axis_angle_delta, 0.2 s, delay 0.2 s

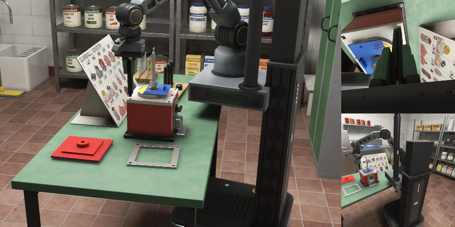R 306 460 255, 0 0 -100, 98 19 0, 16. Base. Camera -375 1892 718, 32 -87 -37, -94 -35 2

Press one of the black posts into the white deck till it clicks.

position: 0.0 0.0 -0.4; rotation: -0.32 0.49 -0.81 0.2; gripper: 0.0
base: 0.0 0.0 0.0
